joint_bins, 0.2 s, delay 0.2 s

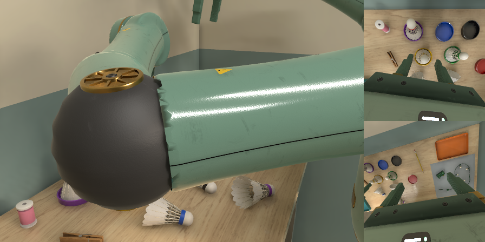R joints 130 39 -91 83 148 -126 91, 567 -235 335, 18 0 -98, -1 -100 -1, 110. L joints 94 44 -79 109 101 -101 80, 561 175 125, 34 -9 -94, -26 -96 -1, 56. Torso joints 239. Camera 214 593 371, 43 -83 -35, -89 -46 -1

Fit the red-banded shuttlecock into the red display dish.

128 128 128 128 128 128 128 255 127 117 133 92 127 132 100 130 128
